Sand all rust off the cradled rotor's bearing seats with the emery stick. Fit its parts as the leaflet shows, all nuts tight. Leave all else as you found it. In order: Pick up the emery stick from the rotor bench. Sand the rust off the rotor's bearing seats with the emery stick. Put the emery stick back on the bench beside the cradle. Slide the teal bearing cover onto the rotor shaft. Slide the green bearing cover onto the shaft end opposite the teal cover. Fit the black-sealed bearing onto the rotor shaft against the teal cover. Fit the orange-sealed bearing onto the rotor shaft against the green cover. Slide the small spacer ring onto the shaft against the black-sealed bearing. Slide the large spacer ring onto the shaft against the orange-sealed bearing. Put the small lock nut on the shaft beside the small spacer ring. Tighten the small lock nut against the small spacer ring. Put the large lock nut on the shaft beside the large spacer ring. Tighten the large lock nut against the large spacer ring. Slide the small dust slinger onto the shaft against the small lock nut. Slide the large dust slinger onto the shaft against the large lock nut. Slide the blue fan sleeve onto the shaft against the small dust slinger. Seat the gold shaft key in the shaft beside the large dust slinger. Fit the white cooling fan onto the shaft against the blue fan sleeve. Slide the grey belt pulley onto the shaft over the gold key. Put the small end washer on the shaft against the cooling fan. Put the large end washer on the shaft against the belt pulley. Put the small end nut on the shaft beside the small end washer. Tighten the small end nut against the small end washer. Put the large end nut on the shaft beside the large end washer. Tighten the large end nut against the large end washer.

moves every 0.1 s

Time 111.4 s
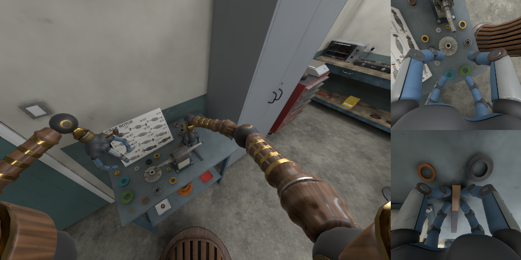C546 R490723416501600499599499488041t500469678i530501678m501530678r469499678e558614347 L401656344542591501581463454079t500549679i550500679m500450679r451500679e336609246 E500546

R501493499r497501501
R501487498t500498501m500502501r498501501
R501478498
R502472499i501500500
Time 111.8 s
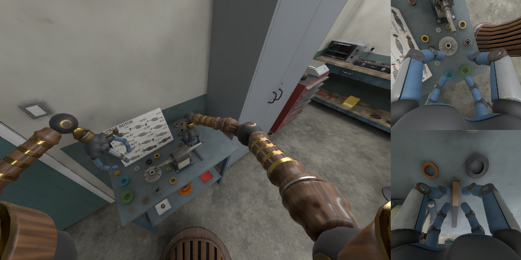C546 R490716416501600499599499487046t500467679i532500678m501533679r467500679e561612348 L401656344542591501581463454079t500549679i550500679m500450679r451500679e336609246 E500546

R501480499
hold
Rm499501500
hold
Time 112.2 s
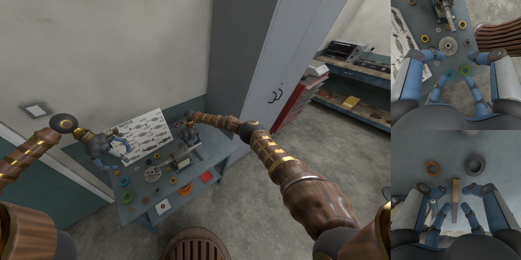C546 R490713416501600499599499487046t500467679i533500678m500533679r467500679e563609348 L401656344542591501581463454079t500549679i550500679m500450679r451500679e336609246 E500546

R501498499t500497500i503500500m500503500r497500500 L502500500
R502495500t500492500i508500500m500508500r491500500 L505508504500500502500
R502492501t500487500i514500501m500513500r486500500 L508517511500500505500
R503490506500500501500t500484500i517500501m500517500r483500500 L511527518499500507500
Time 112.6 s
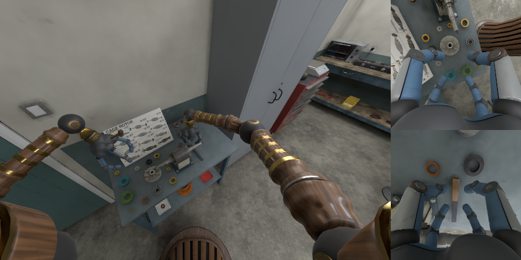C546 R491711417501600499599499488066t500456679i543500679m500542679r457500679e563609349 L402662348538592500582466454079t500549679i550500679m500450679r451500679e336610250 E500546

R505490512499501502500t500486500i515500500m500515500r486500500 L513534522499500508500
R508490523498502503500e482494502 L513534522500500508500e508504535
R510490532498502504500e469493502 L512531520500500508500
R518487531498501506500 L512531520501501509500
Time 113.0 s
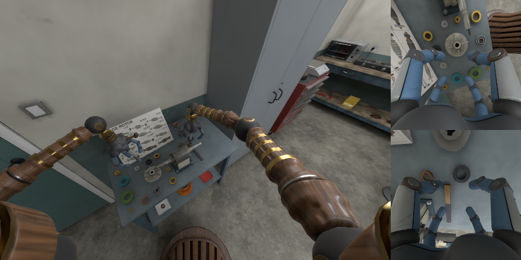C546 R493707428495600496599504485090t500445679i555500679m500555679r446500679e557606349 L407677358527596498585475454079t500550679i550500679m500450679r451500679e339612264 E500546

R532484521498500507500 L513534522501501509500
R542481507500498507500 L513530519501500508500
R541481492501496505500 L511520514501500506500
R539481481501495504500e559497494 L507512509501500505500
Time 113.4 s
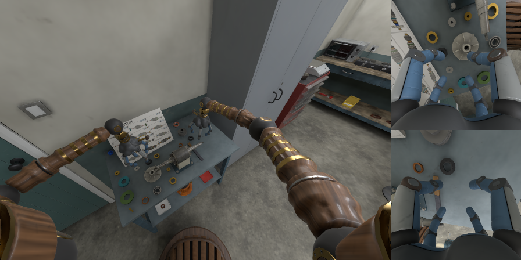C546 R509700429487599495599512489090t500445679i555500679m500555679r446500679e573605349 L411689365517598498587484454079t500550679i550500679m500450679r451500679e344615276 E500546

R538480473500495504500e560495490 L503506504
R539479469500494504500e560497485
R539479466501493503500e558498481
R540480465501494503500e554499478
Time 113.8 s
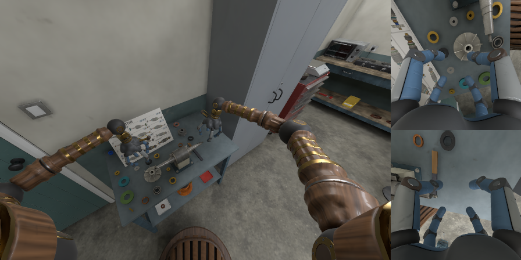C546 R526691417482598497598517499090t500445679i555500679m500555679r446500679e603603342 L411690366516599498587485454079t500550679i550500679m500450679r451500679e345615278 E500546

R540481465500494503500e550498475
R540481465500493503500e547497473
R539481464501493503500e545497471
R538481464501494503500e543497468
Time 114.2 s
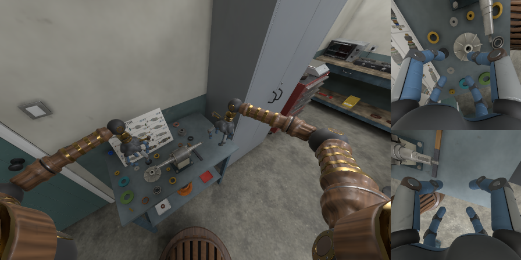C546 R543682402478598498597522509090t500445679i555500679m500555679r446500679e626602329 L411690367516599498587485454079t500550679i550500679m500450679r451500679e344615278 E500546

R538481464500494503500e540495467
R539482464500494503500
R539482464501494503500
R538482463501494504500
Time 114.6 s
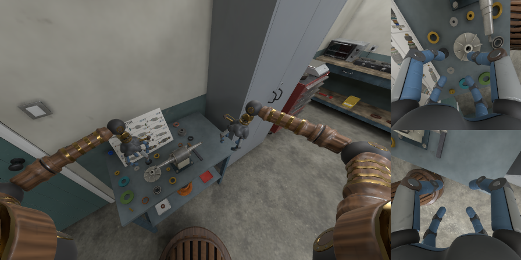C546 R557675389475597499595525517090t500445679i555500679m500555679r446500679e645600312 L411690367516599499587485454079t500550679i550500679m500450679r451500679e344615279 E500546

R538482463501494504500e531496458
R538483463501494504500e529495456
R537483462501494504500e526496454
R537483462501494505500e523498452
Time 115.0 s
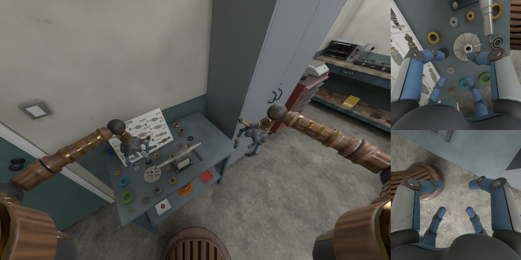C546 R575667371468595499591531527090t500445679i555500679m500555679r446500679e659599291 L411690367516599499587485454079t500550679i550500679m500450679r451500679e344615279 E500546

R537483462501494505500e520498451
R537484461501494505500e517499449
R537484461502495505500e514499447
R535484463502495505500
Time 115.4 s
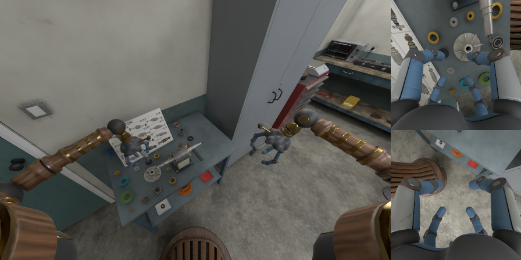C546 R589661357462592500587536535090t500445679i555500679m500555679r446500679e667598266 L410690367516599499587485454079t500550679i550500679m500450679r451500679e344615279 E500546

R529487470501496504500
R520491478500497503500
R510495489499498501500
hold
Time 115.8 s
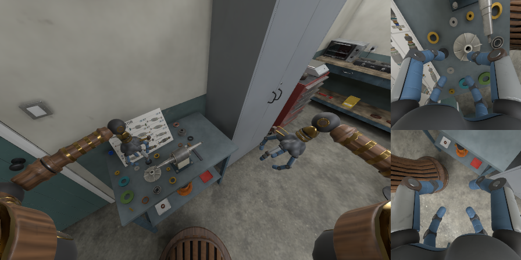C546 R599656348458591500583539539090t500445679i555500679m500555679r446500679e669598252 L410690367516599499587485454079t500550679i550500679m500450679r451500679e344615280 E500546

hold
hold
R500499498
hold
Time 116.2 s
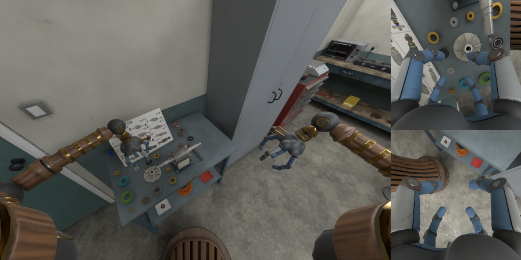C546 R599656348458591499583539539090t500445679i555500679m500555679r446500679e669598253 L410690367516599498587485454079t500550679i550500679m500450679r451500679e344615279 E500546

L499499498
R499500498
L499499499
R499499499
hold
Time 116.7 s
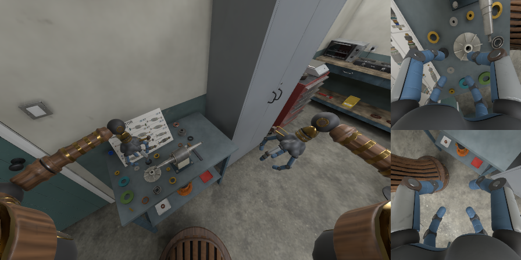C546 R599656348458591499583539539090t500445679i555500679m500555679r446500679e669598253 L410690367516599498587485454079t500550679i550500679m500450679r451500679e344615279 E500546

hold
B501498503
B503494512
B507487525
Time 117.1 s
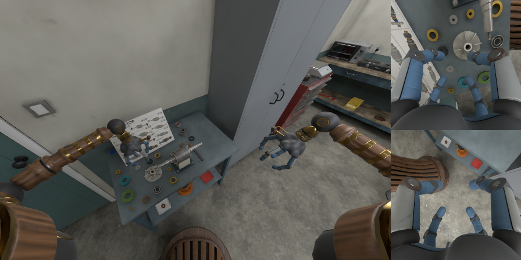C546 R599656348458591499583539539090t500445679i555500679m500555679r446500679e670598253 L410690367516599499587485454079t500550679i550500679m500450679r451500679e345615280 E500546

B511479539
B515473550
B518468559
B521465566
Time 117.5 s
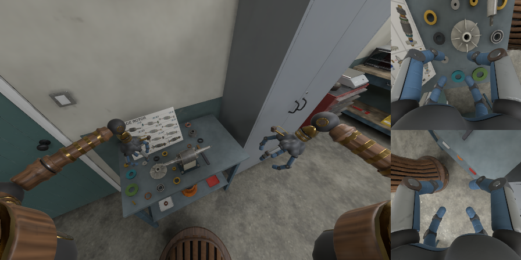C546 R599656348458591499583539539090t500445679i555500679m500555679r446500679e670598253 L410690368516599498587485454079t500550679i550500679m500450679r451500679e345615280 E500546

B522462572
B523461574
B523462574
B522464572
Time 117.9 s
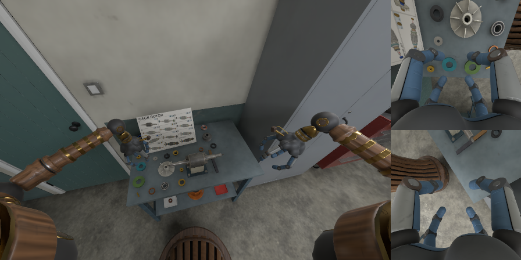C546 R598656348458591499583539539090t500445679i555500679m500555679r446500679e667598247 L410690367516599499587485454079t500550679i550500679m500450679r451500679e343615283 E500546

B520466567
B518469559
B514474549
B511480538
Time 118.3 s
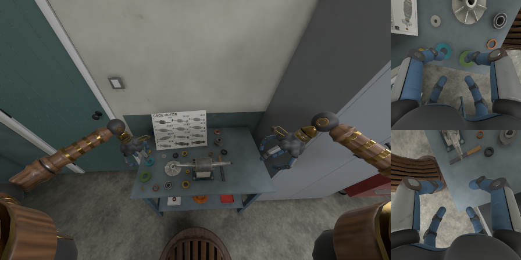C546 R598656348458591499583539539090t500445679i555500679m500555679r446500679e668598249 L410690367516599498587485454079t500550679i550500679m500450679r451500679e343615280 E500546

B507487525
B503494512
hold
hold
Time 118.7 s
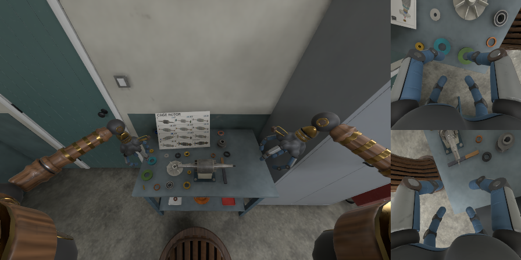C546 R598656348458591499583539539090t500445679i555500679m500555679r446500679e669598252 L410690367516599499587485454079t500550679i550500679m500450679r451500679e344615279 E500546

hold
hold
hold
L504507505500500502500
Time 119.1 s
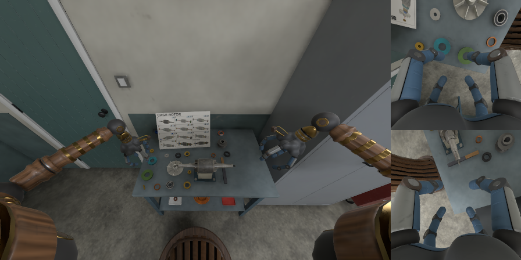C546 R598656348458591499583539539090t500445679i555500679m500555679r446500679e669598253 L410690367515599499587486454079t500550679i550500679m500450679r451500679e344615279 E500546

L507515511501501504500
L510523518501501506500
L513528522501501507500
L514530523501502508500e522505535
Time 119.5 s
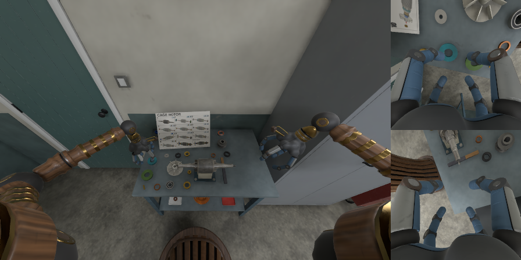C546 R598656348458591499583539539090t500445679i555500679m500555679r446500679e669598253 L415702376507600498588493452079t500550679i550500679m500450679r451500679e350618290 E500546

L513529522502502508500e522504533
L508524514502501505500e517506521
L503518505
L499510500501500501500
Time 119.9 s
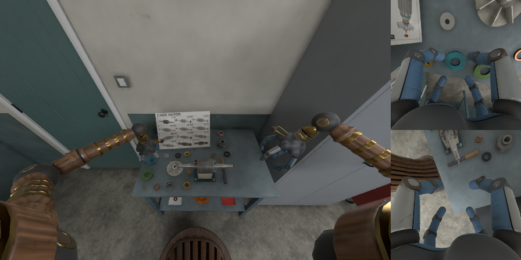C546 R598656348458591499583539539090t500445679i555500679m500555679r446500679e669598252 L417711381500600499587499451079t500550679i550500679m500450679r451500679e357620298 E500546

hold
hold
hold
hold
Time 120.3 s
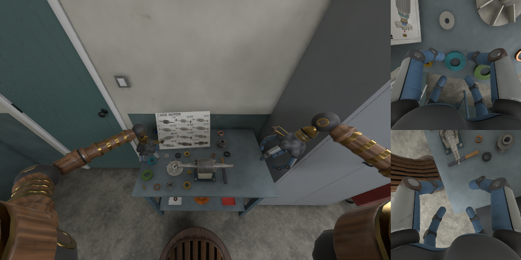C546 R598656348458591499583539539090t500445679i555500679m500555679r446500679e669598252 L417712381500600500587500451079t500550679i550500679m500450679r451500679e357621299 E500546

hold
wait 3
L496510499
L494521499
L495525499
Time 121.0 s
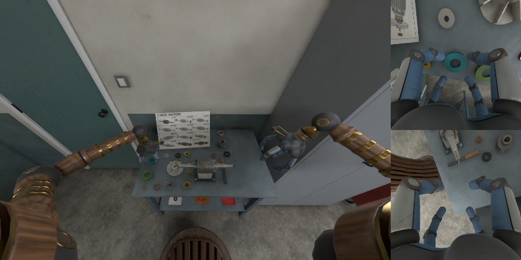C546 R598656348458591499583539539090t500445679i555500679m500555679r446500679e669598252 L416716381500600500587500451079t500550679i550500679m500450679r451500679e358623298 E500546

L497522500e506508500
L498515499e504505501
L499507499e502503501
Le502502501
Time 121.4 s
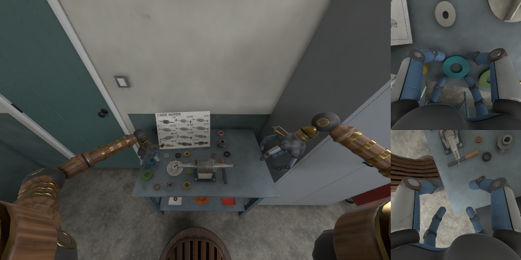C546 R598656348458591499583539539090t500445679i555500679m500555679r446500679e669598252 L416723382500600500587500451079t500549679i549500679m500451679r451500679e359625298 E500546

L499502499t500494500i495500500m500506500r506500500
Lt500488500i489500500m500511500r511500500
Lt500487500i488500500m500512500r512500500
R499499499 Lt500488500i488500500m500512500r512500500
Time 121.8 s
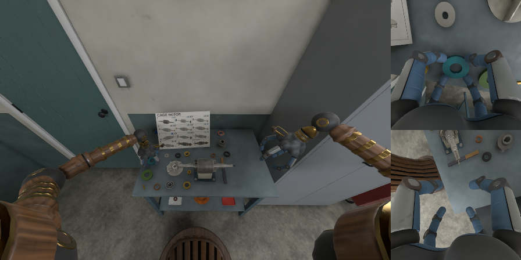C546 R598656348458591499583539539090t500445679i555500679m500555679r446500679e669598253 L416723382500600500587500451065t500542680i542500679m500457679r458500679e359626298 E500546

Lt500495497i495500497m500506497r506500497
Lt500487493i483500492m500519491r518500491
Lt500479489i471500485m500530485r530500485
Lt500477489i469500485m500532485r531500485
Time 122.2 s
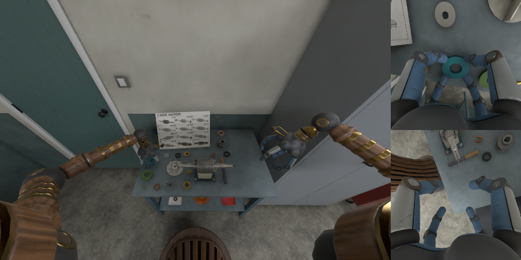C546 R598656348458591499583539539090t500445679i555500679m500555679r446500679e669598253 L416723382500600500587500451062t500540679i541500678m500459678r459500678e360626298 E500546

L499501499m500531486
L499499499t500478490
L499495499
L499491499
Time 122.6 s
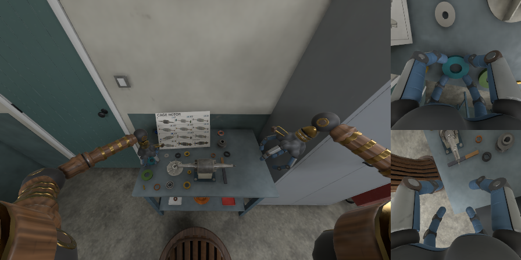C546 R598656348458591499583539539090t500445679i555500679m500555679r446500679e669598252 L416723382500600500587500451061t500540678i541500678m500459678r460499678e359626298 E500546

L499486499
L499484499
L499486499e497493503
L500492499e499495503
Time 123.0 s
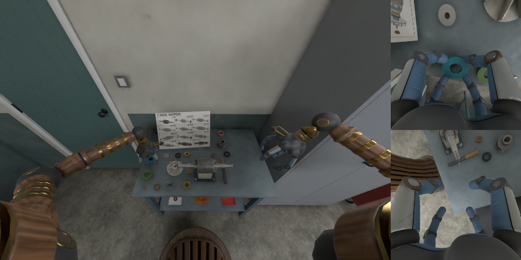C546 R598656348458591499583539539090t500445679i555500679m500555679r446500679e669598252 L415717382500600500587500451061t500540678i541500678m500459678r460499678e358623298 E500546

Le501498502
hold
hold
L502492497500500497500
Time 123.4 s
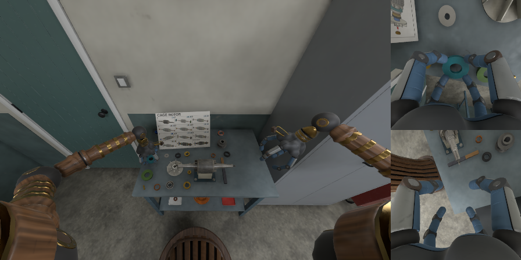C546 R598656348458591499583539539090t500445679i555500679m500555679r446500679e669598252 L416717381500600500587500451061t500540678i541500678m500459678r460499678e358623298 E500546

L505486495501500493500
L509487492501501488500
L512491490501502484500m499531485r530502485
L514494489501501482500e495514476
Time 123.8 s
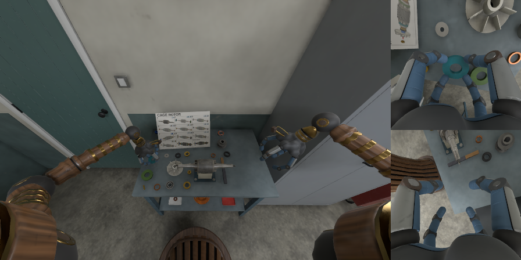C546 R598656348458591499583539539090t500445679i555500679m500555679r446500679e669598252 L420712379516599501585487449061t500540678i541500678m500459678r460499678e355626290 E500546

L514497490502501482500e497516476
L515498490502501482500e500519476
L515498489501501482500
L515497489501502482500
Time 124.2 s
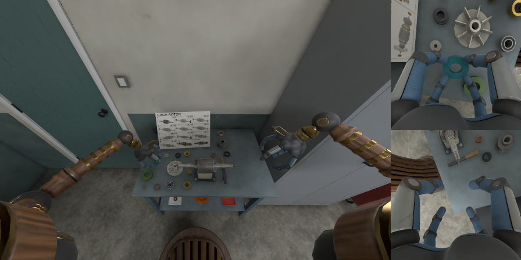C546 R598656348458591499583539539090t500445679i555500679m500555679r446500679e669598252 L429710374545589503577463447061t500540678i541500678m500459678r460500678e354633279 E500546

L515496489502502482500
L515495489502501482500
L515494489501501482500
L515494489501501482500e512519484
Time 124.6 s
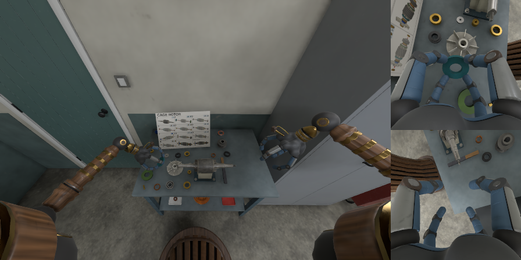C546 R598656348458591499583539539090t500445679i555500679m500555679r446500679e669598253 L436708371564576504565448445061t500540678i540500678m500459678r460500678e359643269 E500546

L516493490501501482500
L516493489501501482500
L516493489501502482500
L515493489501502482500
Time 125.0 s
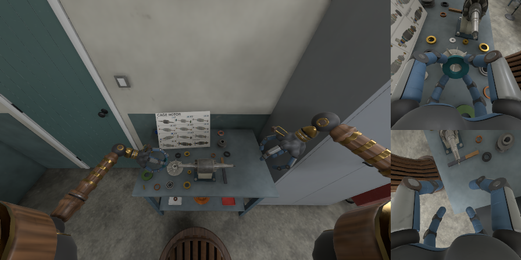C546 R598656348458591499583539539090t500445679i555500679m500555679r446500679e669598253 L444704366584554504546432442061t500540678i540500678m500459678r460500678e365652262 E500546

L515493489501502482500
L514494489501501482500
L514495489500501483500e520516494
L514495488500502483500e520515496
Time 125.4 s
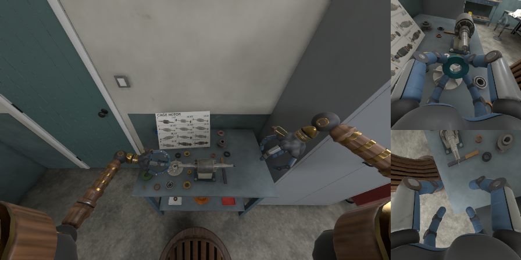C546 R598656348458591499583539539090t500445679i555500679m500555679r446500679e669598253 L451701362595530503526424441061t500540678i540500678m500459678r460500678e374661257 E500546

L514495488501502482500e522516498
L515496489501501482500e524516498
L515496489500501483500
L513497492500501487500
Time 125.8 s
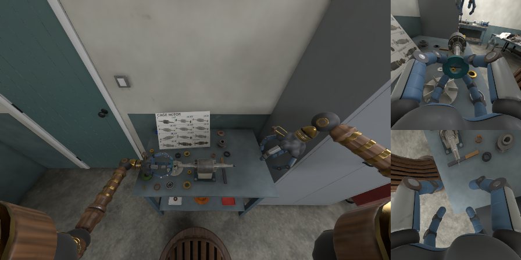C546 R598656348458591499583539539090t500445679i555500679m500555679r446500679e669598253 L458699357600504502505421439061t500540678i540500678m500459678r460500678e385667255 E500546

L510498495500501493500
L506498497500501497500
hold
hold
hold
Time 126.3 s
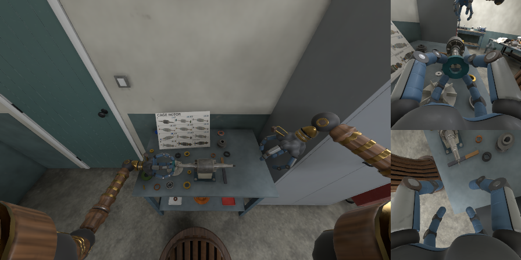C546 R598656348458591499583539539090t500445679i555500679m500555679r446500679e669598253 L460698357600500501501421439061t500540678i540500678m500459678r460500678e388669256 E500546

hold
L513500499
L526500500
L533500500
L532499499e510505502
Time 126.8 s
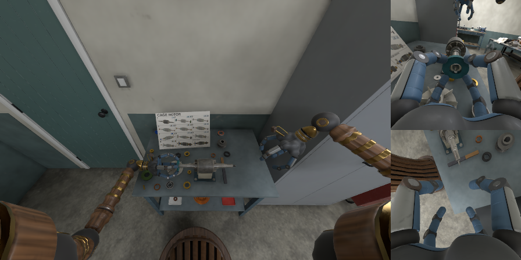C546 R598656348458591499583539539090t500445679i555500679m500555679r446500679e669598253 L470699357600500501501421439061t500540678i540500678m500459678r460500678e392671256 E500546

L532499498e510504502
L530499498e511505502
L530499499e513505502
L529499499e513505503
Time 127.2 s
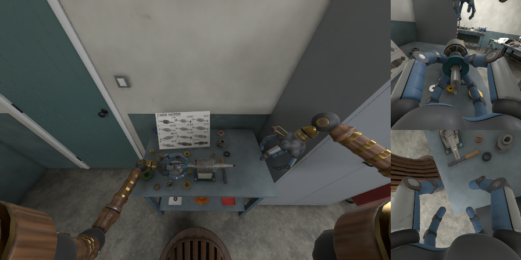C546 R598656348458591499583539539090t500445679i555500679m500555679r446500679e669598253 L484699357600500501500421439061t500540678i540500678m500459678r460500678e397673257 E500546

L521499499t500479491i470501486m500531485r530501486e509503502
L512499499
L505498499
L503499498
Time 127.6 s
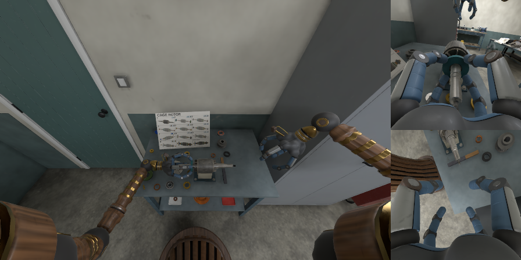C546 R598656348458591499583539539090t500445679i555500679m500555679r446500679e669598253 L490699357600500501501421439061t500540678i540500678m500459678r460500678e399674257 E500546

L503499499
L503499499
L504499499
L503499499
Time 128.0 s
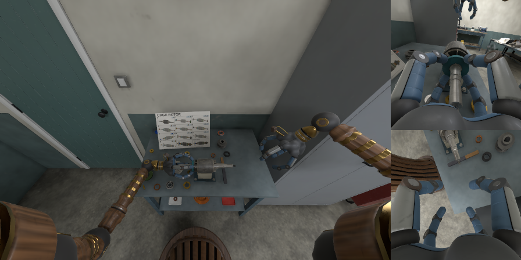C546 R598656348458591499583539539090t500445679i555500679m500555679r446500679e669598253 L492699357600500501501421439061t500540678i541500678m500459678r460500678e400675257 E500546

hold
hold
hold
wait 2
R492502503500500499500 Lt500489496i484500494m500516494r516500494
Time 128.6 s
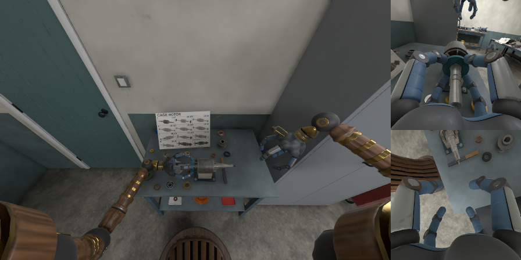C546 R598656348458591499583539539090t500445679i555500679m500555679r446500679e669598253 L492699357600500501501421439061t500540678i540500678m500459678r460500678e400675257 E500546

R483505507500500498500 L501499499t500501500i499500500m500501500r501500500
R475508511500499497500 Li501500500m500499500r499500500
R471509513500499496500 L500500499t500501500i501500500m500499500r499500500
R475507511501499497500 Lt500501500i502500500m500499500r499500500
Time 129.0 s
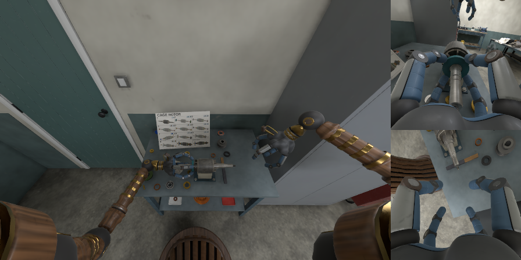C546 R589660353462592498585536540090t500445679i555500679m500555679r446500679e667599263 L492699357600500501501421439066t500542679i542500678m500457678r457500679e400675257 E500546

R482504507501499498500 L498499498t500502500i502500500m500498500r498500500
R490502502 L495499498t500507500i507500500m500493500r494500500
L490499499t500507500
L478499499m500496500
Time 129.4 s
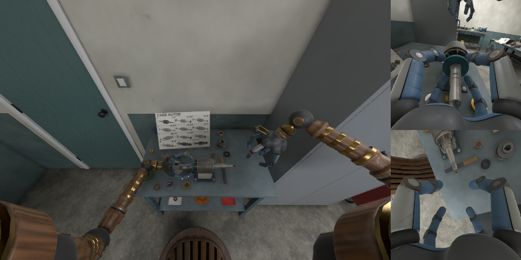C546 R585662355463593498585534541090t500445679i555500679m500555679r446500679e666600268 L491699357600500501501421439074t500547679i547500678m500453679r453500679e400675257 E500546

L466500499t500501500
L460500499e483493500
L460499499e482492502
L460499499e484492502
